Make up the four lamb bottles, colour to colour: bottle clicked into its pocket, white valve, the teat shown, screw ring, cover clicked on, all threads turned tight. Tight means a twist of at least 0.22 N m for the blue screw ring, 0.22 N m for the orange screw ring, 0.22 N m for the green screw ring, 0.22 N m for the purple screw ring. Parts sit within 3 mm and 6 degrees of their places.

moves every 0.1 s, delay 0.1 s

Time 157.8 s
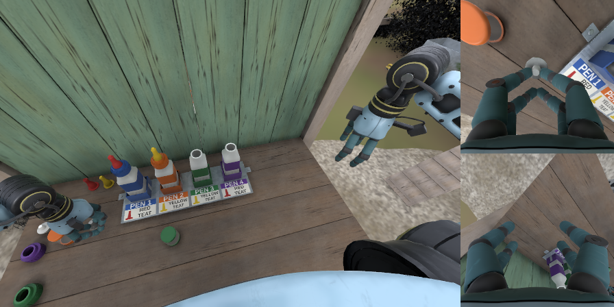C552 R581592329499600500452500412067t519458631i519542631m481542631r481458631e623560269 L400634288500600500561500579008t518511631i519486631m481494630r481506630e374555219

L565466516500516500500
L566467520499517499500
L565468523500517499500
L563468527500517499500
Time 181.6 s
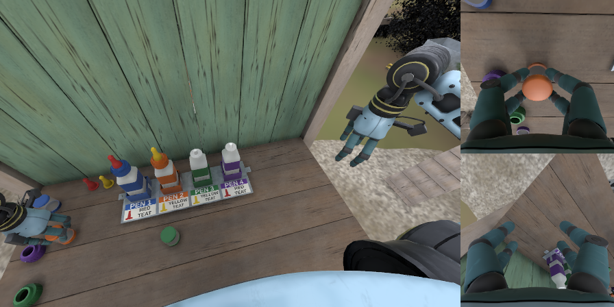C552 R581592329499600500452500412067t519458631i519542631m481542631r481458631e623560268 L371637282500600500597500526022t519519630i519481630m481481630r481520630e374553211

L539448508499501500500
L550449511
L558452515
L562455518e496498529
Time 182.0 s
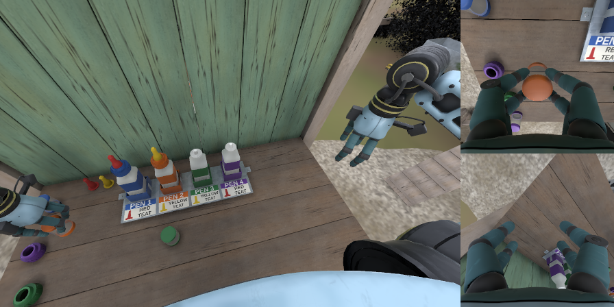C552 R581592329499600500452500412067t519458631i519542631m481542631r481458631e622560269 L382621285500600500597500525022t519519630i519481630m481481630r481520630e375551210

Re501498499 L563457522e497495540
L562458525
L560459530
L558460534
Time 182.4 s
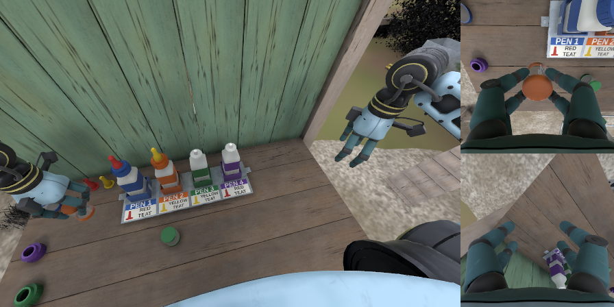C552 R581593329499600500452500412067t519458631i519542631m481542631r481458631e623560268 L402607293500600500597500525022t519519630i519481630m481481630r481520630e373551222

L556461538
L555461541
L553462544
L550463546e533481562
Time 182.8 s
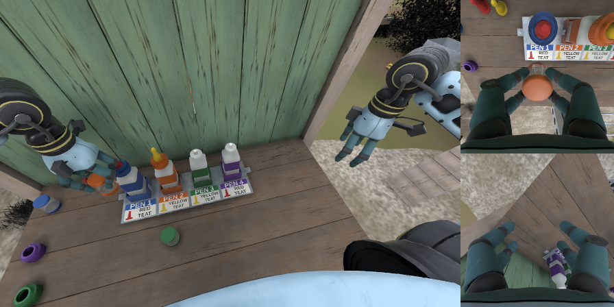C552 R581593329500600500452500412067t519458631i519542631m481542631r481458631e622560268 L423592308500600499597501525022t519519630i519481630m481481630r481520630e379546250

L545466544
L540471541
L533478534
L526486528
